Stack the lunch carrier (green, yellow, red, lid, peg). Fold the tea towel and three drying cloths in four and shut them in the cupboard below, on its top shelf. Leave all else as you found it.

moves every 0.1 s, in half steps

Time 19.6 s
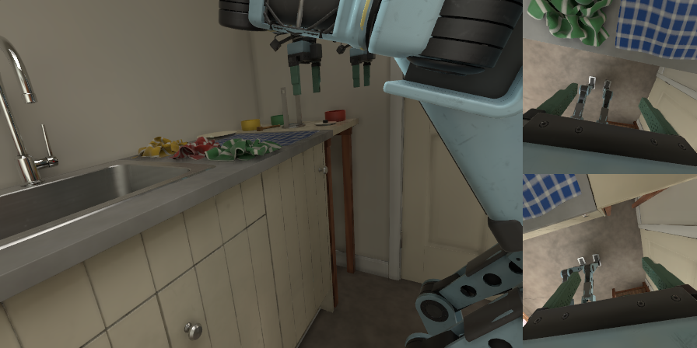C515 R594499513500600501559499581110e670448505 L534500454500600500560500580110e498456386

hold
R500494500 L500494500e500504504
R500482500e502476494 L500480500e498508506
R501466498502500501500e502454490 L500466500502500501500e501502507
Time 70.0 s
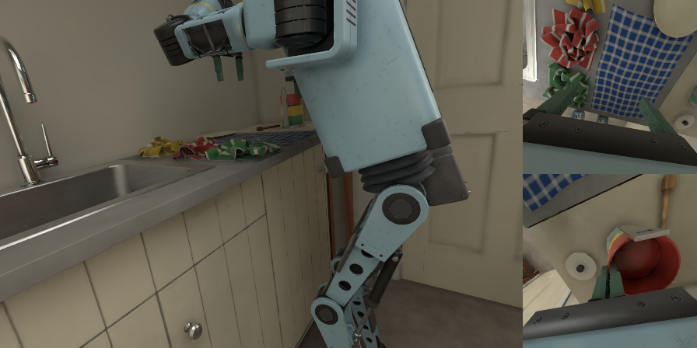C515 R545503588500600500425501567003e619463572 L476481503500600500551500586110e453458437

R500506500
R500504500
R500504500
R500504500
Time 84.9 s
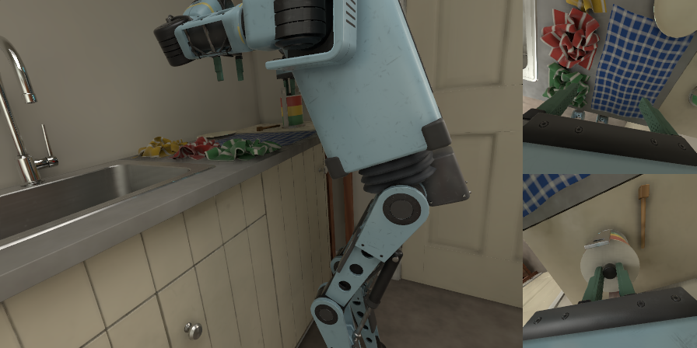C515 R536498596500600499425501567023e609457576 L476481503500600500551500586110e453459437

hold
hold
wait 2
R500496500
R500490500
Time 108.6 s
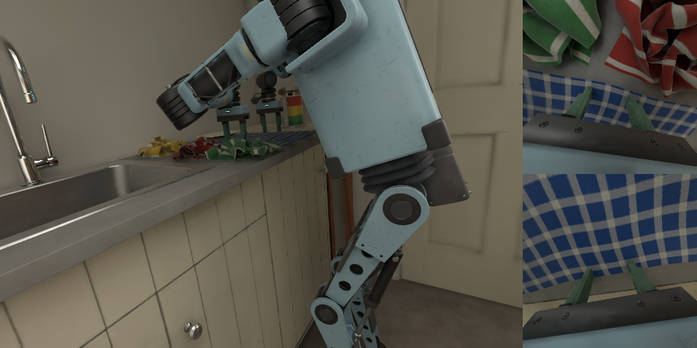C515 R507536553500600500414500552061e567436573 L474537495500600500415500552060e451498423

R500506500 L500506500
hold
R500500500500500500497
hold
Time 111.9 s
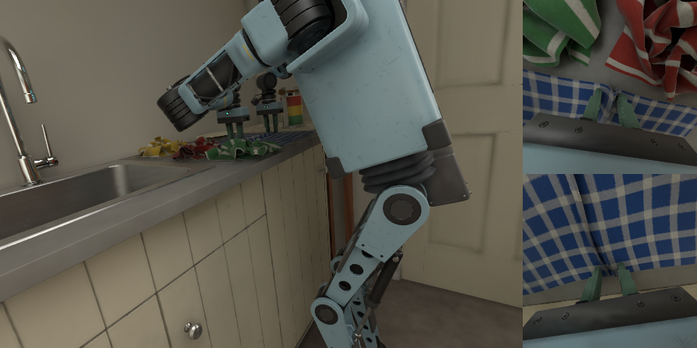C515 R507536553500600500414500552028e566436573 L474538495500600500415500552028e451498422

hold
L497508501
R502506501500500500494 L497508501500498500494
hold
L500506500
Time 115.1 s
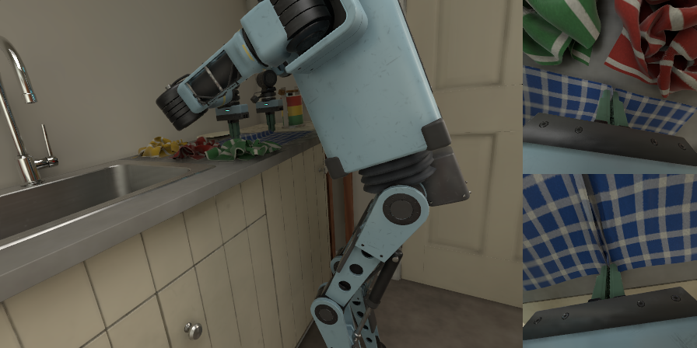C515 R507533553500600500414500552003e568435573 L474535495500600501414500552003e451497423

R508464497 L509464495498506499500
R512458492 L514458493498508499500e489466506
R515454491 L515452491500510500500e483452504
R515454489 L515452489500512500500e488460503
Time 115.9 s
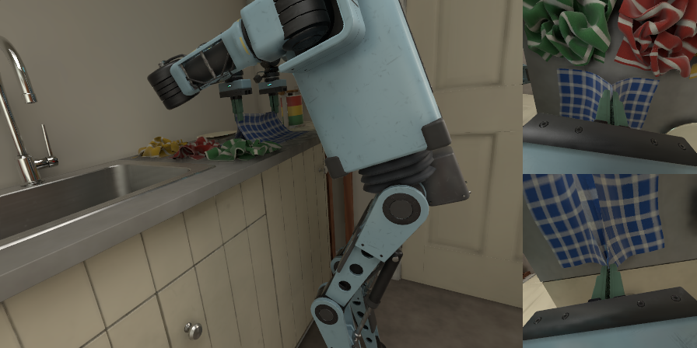C515 R514514549500600500414500552003e580427571 L480515491500600500423500563003e448484425

R515452489 L517452490500512500500e493460506
R515452489 L517452490500512500500e492450503
R515452489 L517452490500512500500e493442501
R517452490 L517452490498512499500e494440499
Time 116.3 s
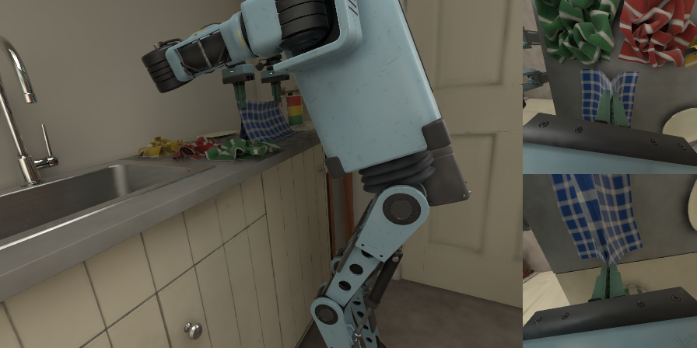C515 R517503547500600500414500552003e587424570 L484504489500600500428500570003e446473426

R517452492 L517452490498510499500e496438500
R515454491 L517452490500510500500e497440497
R515456491 L515456489500510500500e498440495
R513460490 L513460490500510500500e501442494
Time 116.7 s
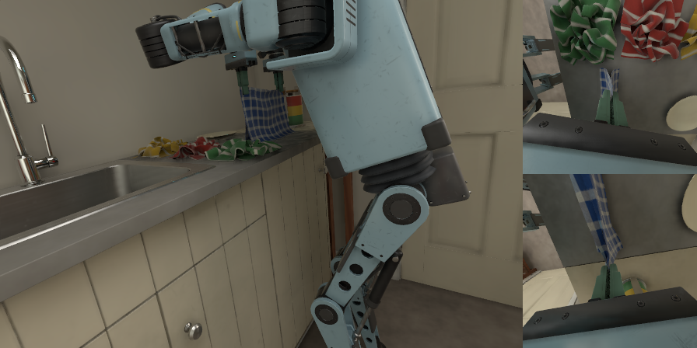C515 R521492545500600500414500552003e592422568 L487494487499600500434500575003e445459425

R509474493 L509474495e502458494
R503484497 L505484498500504500500e502472494
Le501488498
hold
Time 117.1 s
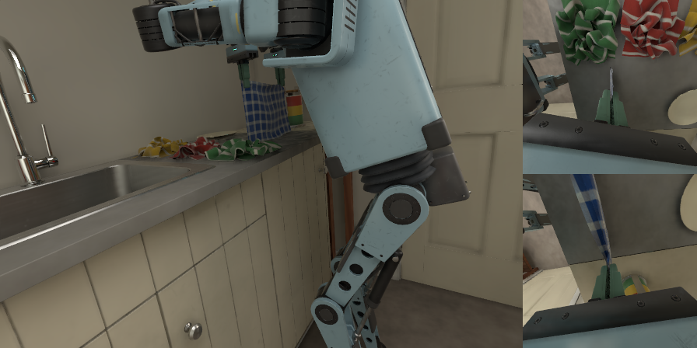C515 R522489544501600500414500552003e594421567 L489490486499600500437500578003e446453424

L500500500
hold
hold
hold
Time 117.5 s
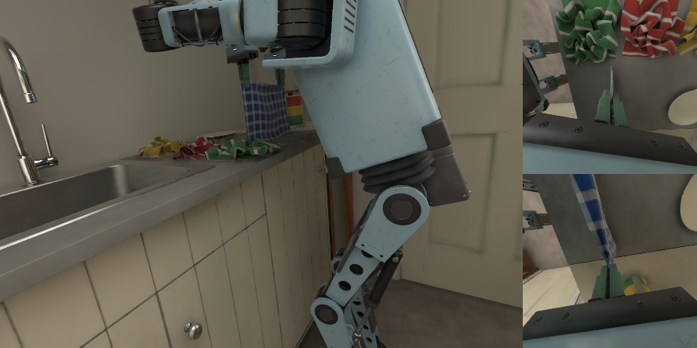C515 R522489544501600500414500552003e594422567 L489490486500600500437500577003e446453424

hold
hold
hold
hold
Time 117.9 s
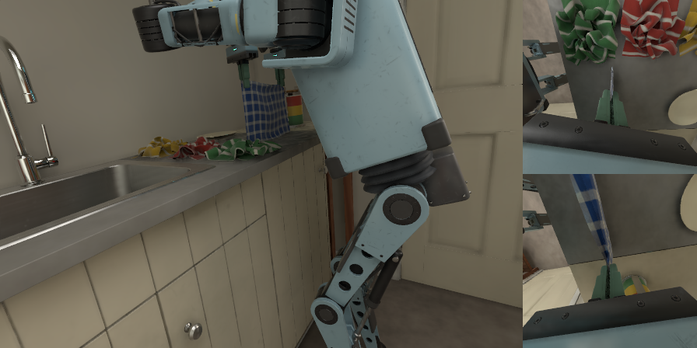C515 R522489544501600500414500552003e594422567 L489490486500600500437500577003e446453424

hold
R499502502 L497502501e501492498
R497504503 L497506503500498500500e499488493
R491512505 L491510505501496498500e499488493
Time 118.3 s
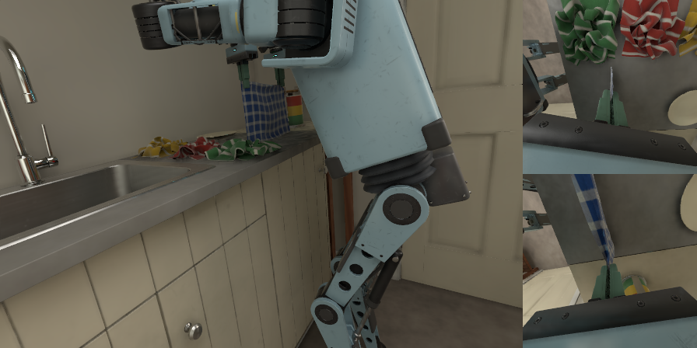C515 R522489544501600500414500552003e594422568 L488490486500600500436500577003e446451424

R485518509 L485516509501494498500e499492493
R482522512 L480522511500492500500e499488493
R479524513 L477524512500492500500e501482494
R478530515 L477528514500492500500e499498497
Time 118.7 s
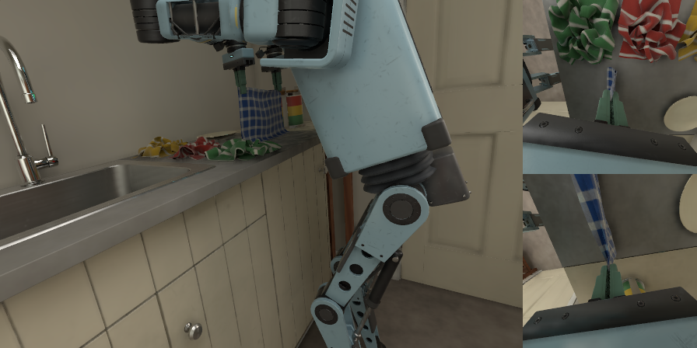C515 R518494547501600500414501552003e589422568 L484495488500600499432501574003e445449422

R473528517 L473528517500492500500e498510499
R473532517 L471532518500492500500
R471532518 L471534518500492500500
R471534518 L471534518502492501500
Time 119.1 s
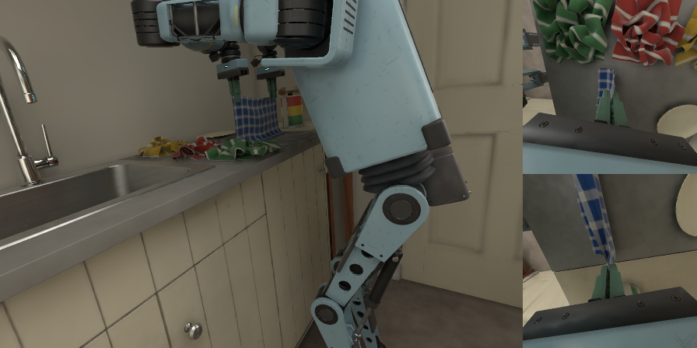C515 R512501550501600500414501552003e583423569 L478502492500600499428501569003e445452423

R472532519 L471532518502492501500
R472532519 L471532518500492500500
R471532518 L472532519500492500500
R471534518 L471532518500492500500
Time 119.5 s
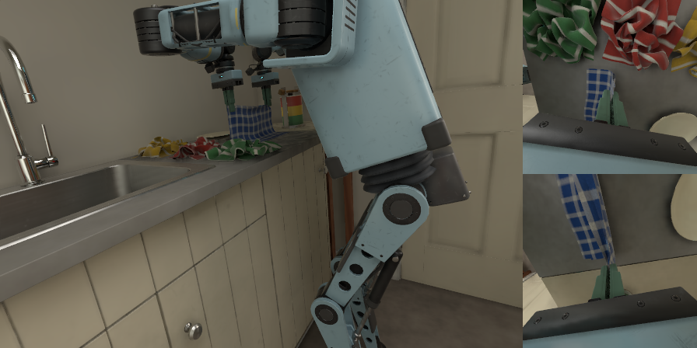C515 R505508554501600500414501552003e575425570 L472509496500600500424501565003e445456424

R472532519 L471532516500492500500
R473532517 L471532516500494500500
R473532517 L471532518500494500500
R473532517 L472530519502494501500
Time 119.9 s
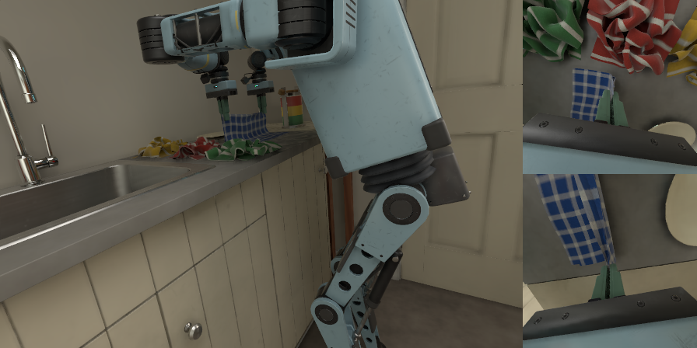C515 R499515558501600500414501552003e568428570 L466516500501600499421501561003e445461425

R473530517 L473530517501494503500
R473530517e475528507 L474530515499494502500
R473530517e476536509 L474530515500496500500
R475532518e477534508 L473530517500496500500
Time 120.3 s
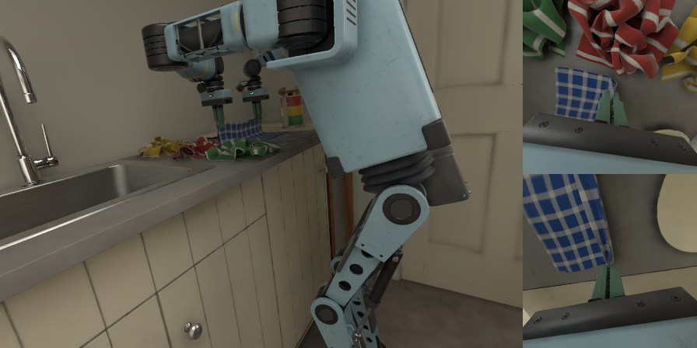C515 R493522561501600500414501552003e562434571 L460523503500600499418500558003e446464427

R475530518 L473530517500496500500
R475530518 L471530516500496500500
R474530515 L472530514502496501500
R474530515 L474530515502496501500
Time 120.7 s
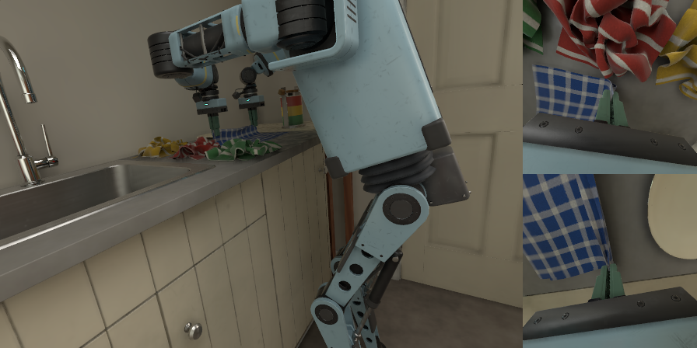C515 R487528565501600499414501552003e556439571 L454529507500600500417500555003e448468430

R473528517 L473528517500494500500
R476526516 L476526516
R481524514 L479524513500496500500
R487518510 L486516507
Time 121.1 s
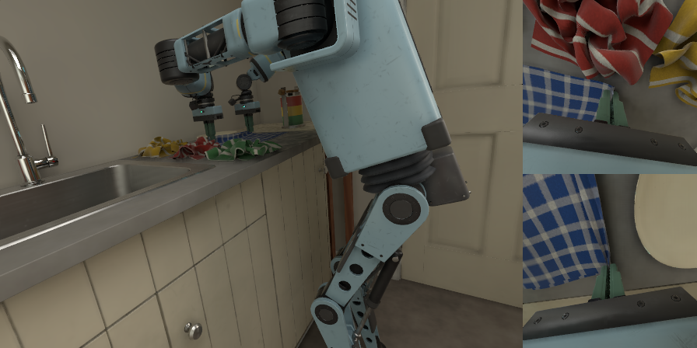C515 R482534568501600499414501552003e550444570 L449535510501600499415501552003e450472433

R491508505 L492508503
L497504503
R500502500
L500500500
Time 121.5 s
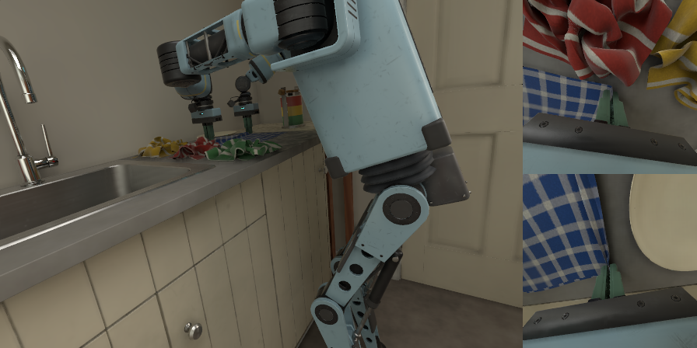C515 R481535569501600499414501552004e549445570 L448536511500600500415501552003e451473434

hold
hold
hold
R499500502500500500510 L500500500500500500510
R499500502500500500506 L497500501500500500506
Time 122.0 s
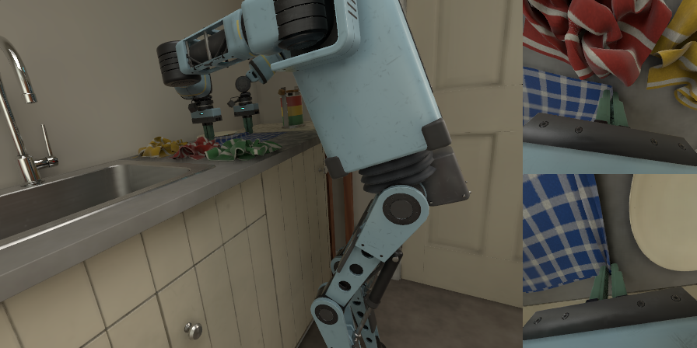C515 R481536569501600499414501552013e549445570 L447536511500600500415501552009e451473434

R497500501500500500508 L497500501500500500513
R495498502 L497500503
R494498504500500500512 L494498504500500500516
R491498505 L491498505
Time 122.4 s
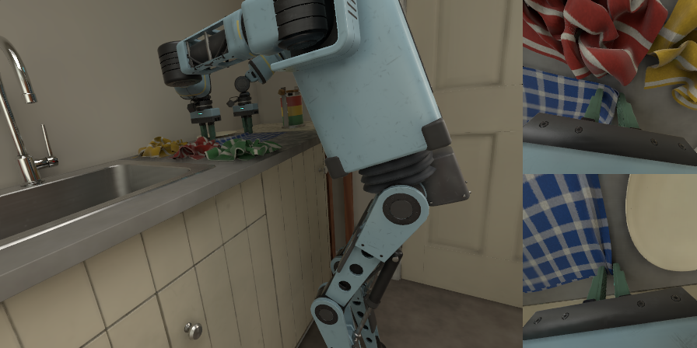C515 R480535570501600499414501552020e548445570 L446536511500600500415501552025e451473435

R486498507500500500522 L488496508500500500510
R483496508 L485496511
R485496511500500500510 L483494510500500500510
R485492511 L485492511
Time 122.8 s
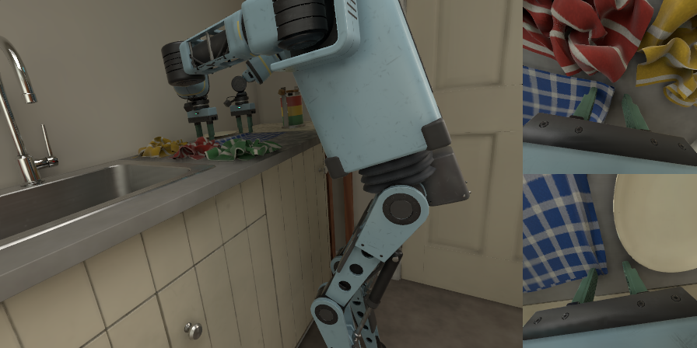C515 R477534572501600499414501552046e546446569 L443535513501600499415501552045e453472437

R485486509500500500505 L485486509501500503505
R488474508 L489474506
R494464504500500500505 L494464504500500500505
R495456502e509484499 L497458503
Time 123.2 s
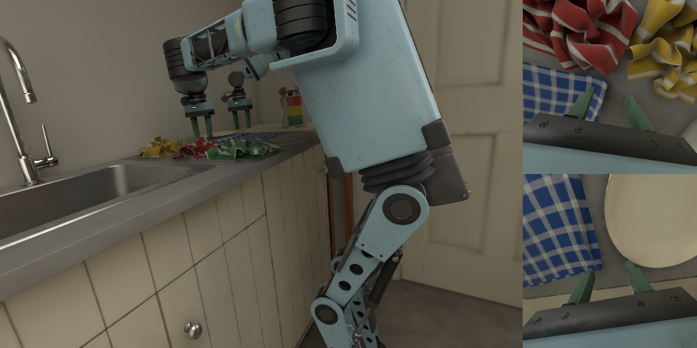C515 R474528573501600499414501552056e545444568 L441529515500600500415500552055e454470439

R497454501500500500504e511494505 L497454501500500500505
R497458503e509496504 L499456502
R497462501 L499460502
R497472501 L499472502
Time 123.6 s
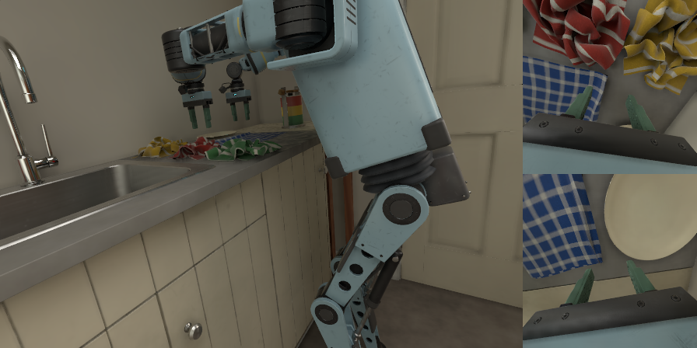C515 R474519573500600499414501552060e547442569 L440520515500600500415500552060e454465439

R500486500 L498488499
hold
L500498500
hold
hold
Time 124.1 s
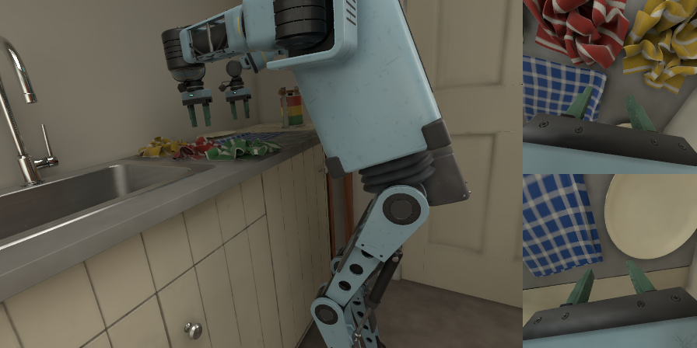C515 R474518573501600499414501552060e547442569 L440519515500600500415500552060e454464439

R502500496500504500500 L500498496500502500500
R503498493500508500503 L500494489500506500500
R504496484502516501500 L503486477500514500500
R508494475502524501503 L506480466500522500500
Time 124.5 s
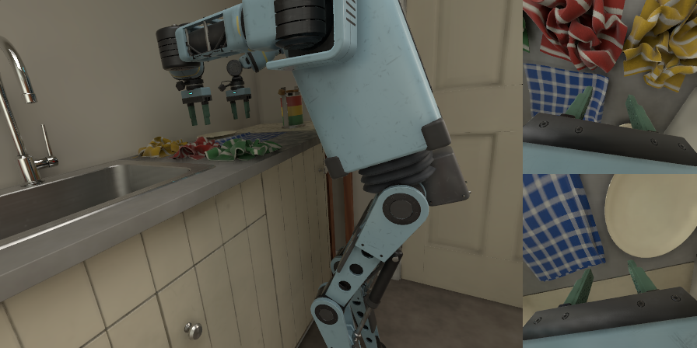C515 R475517571500600500419500559063e548440569 L441517512500600500419500559060e452463436

R512492468500530500500e510492502 L505476457500526500500e469482454
R512490466500534500500e515498506 L507474453500528500500
R512490466500534500500e509496504 L507474453500530500500
R510490465500534500503e507486499 L508472451498532499500
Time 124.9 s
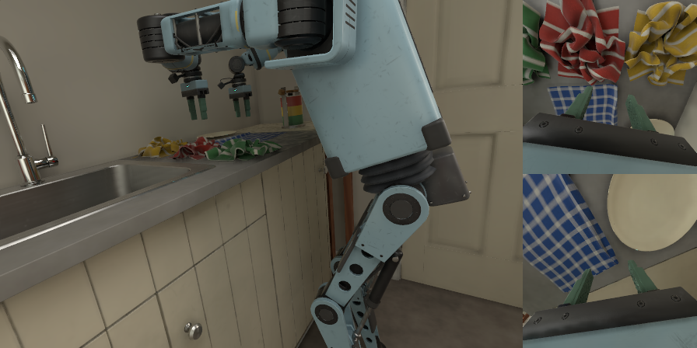C515 R477515563500600500437500577066e551439569 L442511501499600500434499575060e445459425

R513494464501534498500e506494501 L506474450498532499500
R511488463500534500500e511500505 L505468452500530500500
R513494464498536499500e508500506 L508474451498530499500
R512492466500534500504 L508474451498530499500
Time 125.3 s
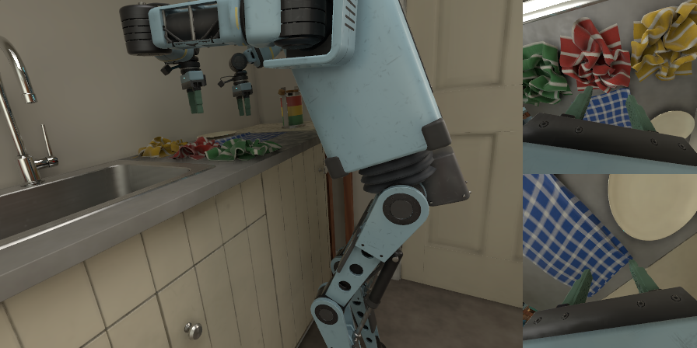C515 R480514556500600500459500591070e553438570 L444505491499600500453500588060e441457415

R510494465500534500500 L507476453500530500500
R509496465500534500500e501494498 L507476453500530500500
R505504467500532500500e498510504 L507484453498532499500
R504512471500530500500e495512502 L508490456498532499500
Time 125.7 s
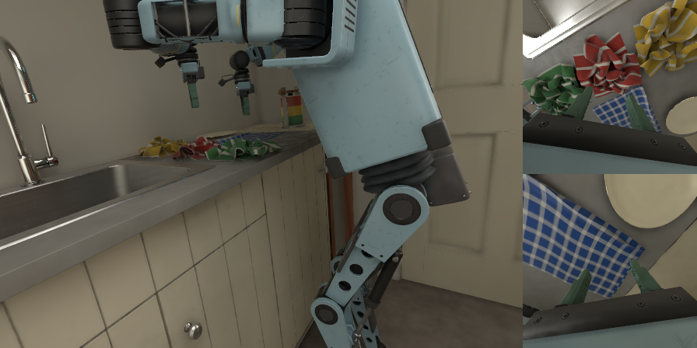C515 R482514548500600501483499599070e553437569 L446500480499600500475500597060e439455405

R504520471500530500500 L507496457498532499500
R501520472500530500500 L507496457500532500500
R499520471500528500500 L508496456500532500500
R500522470498528499500 L510498456498532499500
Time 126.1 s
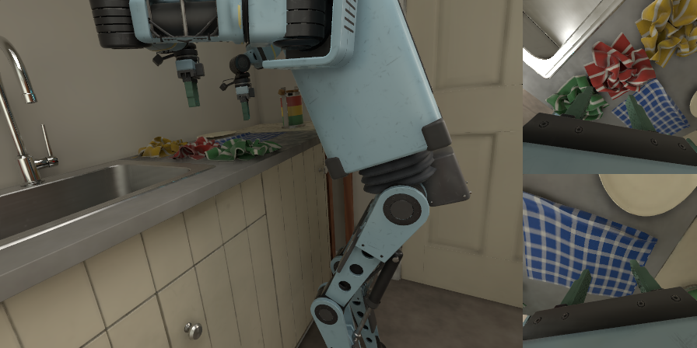C515 R482518542500600501505499600070e550437568 L447500471499600500500500600060e437456396

R500522470498528499500e486514498 L509498458498532499500e499502482
R501522472500528500500e488522503 L509498458500532500500e498498458
R500522474500528500500e486516498 L508498456501534498500
R499518471500528500500e483504493 L508496456500534500500
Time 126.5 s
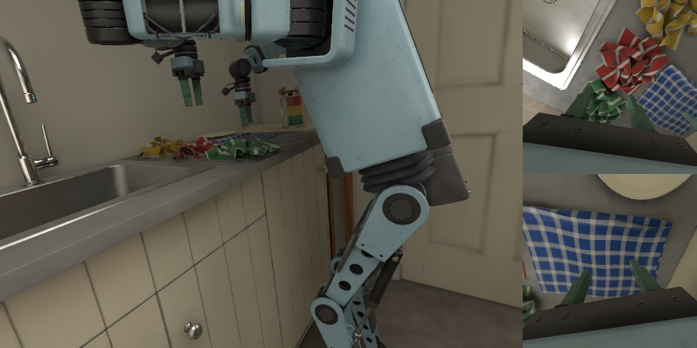C515 R482523536500600500526500596070e547440568 L449499462499600500525500597060e437456387

R499520471500530500500e483504493 L507498457498532499500
R501524472500530500500e483512495 L507500457498530499500
R500518474500526500500e487518499 L508494462500530500500
R501516477500522500500e488526502 L508496466500526500500
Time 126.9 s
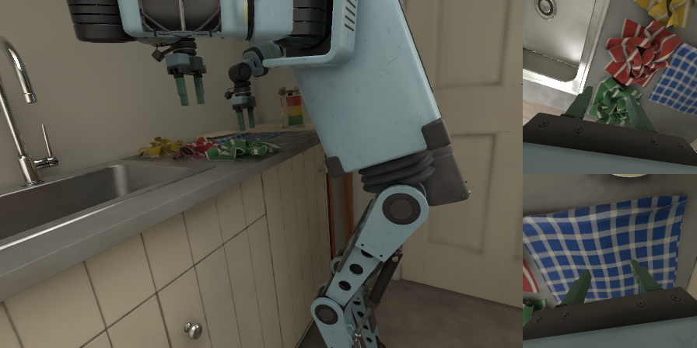C515 R482527530501600500546500589070e544442567 L451498453499600500547500588060e437456378

R500512485500516500500e494524504 L506500476498518499500
R499506493500508500500e498514504 L504500486498510499500
L502500496500504500500
R501502498500500500500
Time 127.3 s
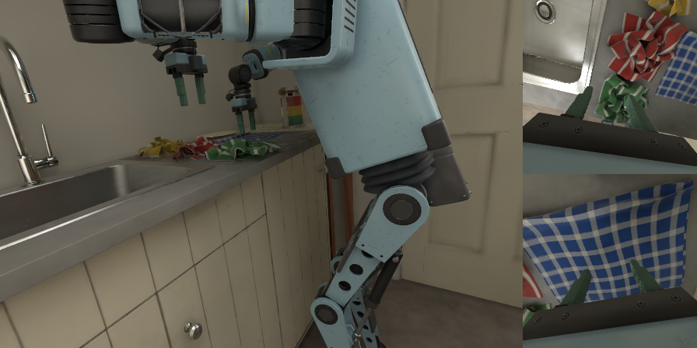C515 R482529529501600500551499586070e543446567 L452498450500600500553500585060e438457375

hold
hold
R500504500 L500500500
R500508500
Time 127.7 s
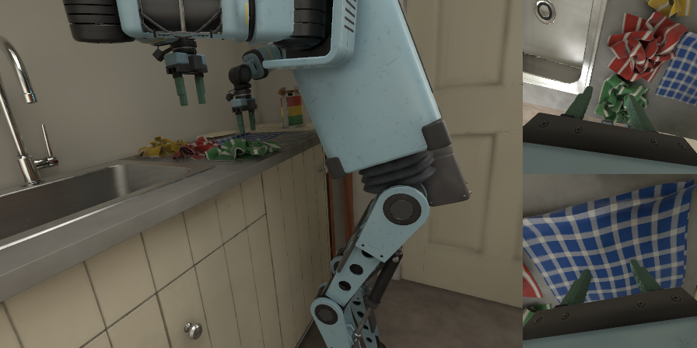C515 R482529528501600500551499586070e542446567 L452498450500600500552500585060e438457375

R500514500
R500522500e498520504
R500526500e499528506
R500524500e497524503
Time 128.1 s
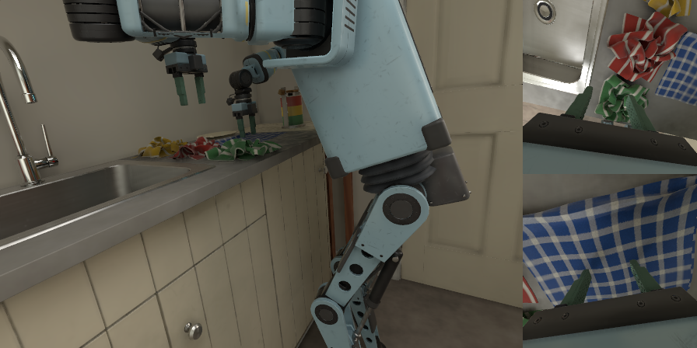C515 R482534528501600500551499586070e542449568 L452498450500600500552500585060e438457375

R500518500e496514500
R498508499e496504498
Re498502499
R500502500
hold
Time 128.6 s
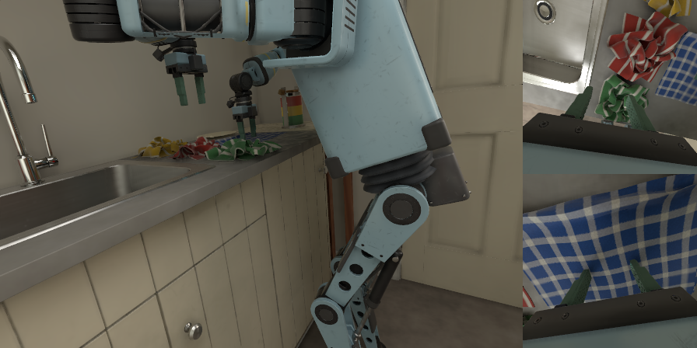C515 R482536528500600500551499586070e541451568 L452498450499600500552500585060e438457375

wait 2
R500502500
R500506500
R500508500
R500508500
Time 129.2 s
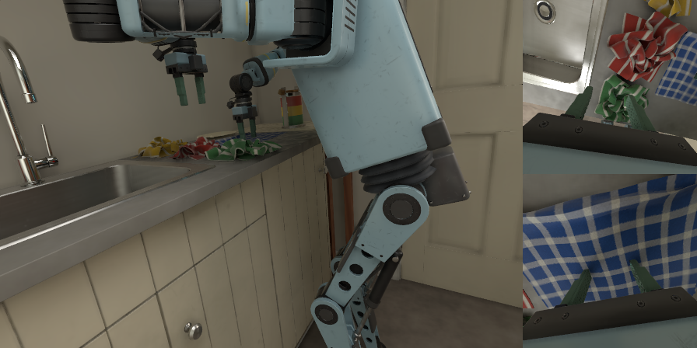C515 R482536528500600500551500586070e541452568 L452498450499600500552500585060e438457375

R500510500
R500508500500500500490
R500508500500500500490
R502508501
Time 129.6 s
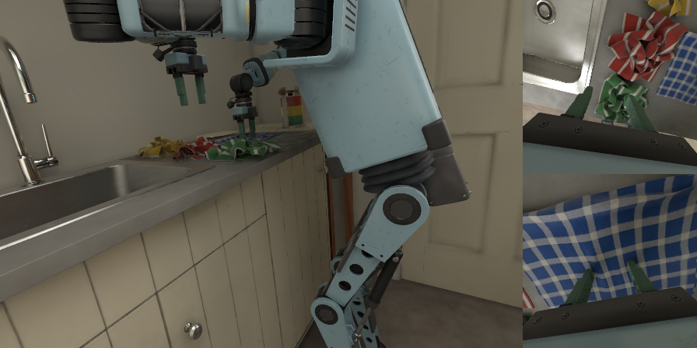C515 R482536528500600500551500586061e541452568 L452498450500600500552500585060e438457375

R502506501501500498504
R502506501501500498497
hold
R502508501
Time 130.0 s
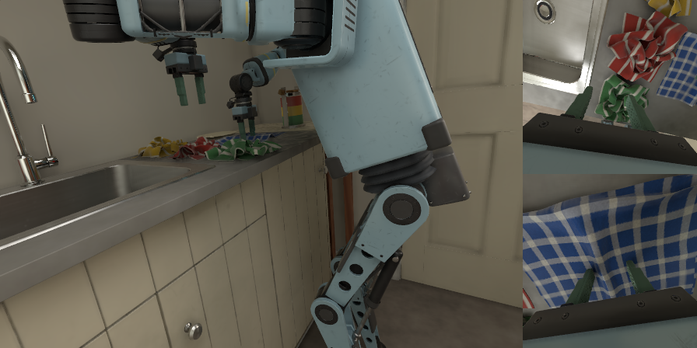C515 R482536528500600500551500586058e541452568 L452498450500600500552500585060e438457375

hold
R502506501500500500492
hold
R502508501
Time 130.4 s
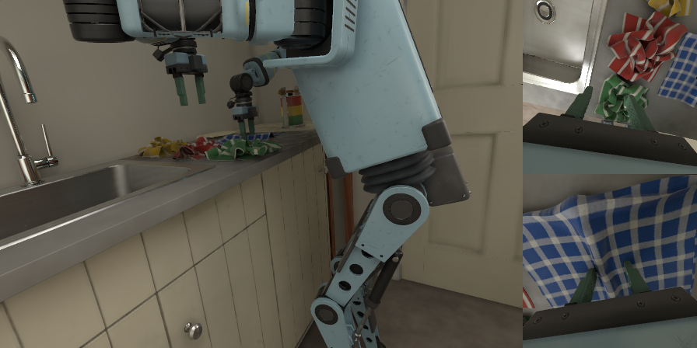C515 R482536528500600500551500586050e541452568 L452498450500600500552500585060e438457375

hold
R502508501501500498495
hold
R502506501501500498493
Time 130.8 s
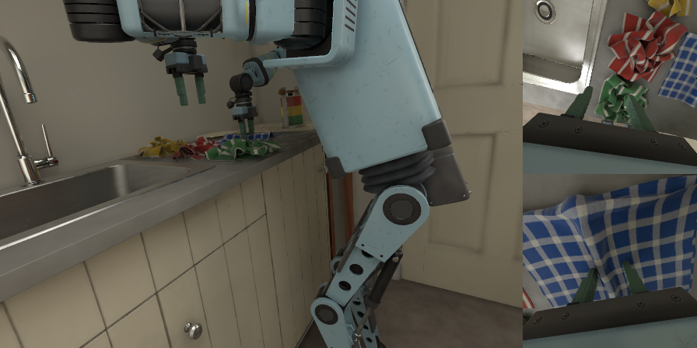C515 R482536528500600501551500586040e541452568 L452498450500600500552500585060e438457375

hold
R503508503
hold
R502508501500500500494
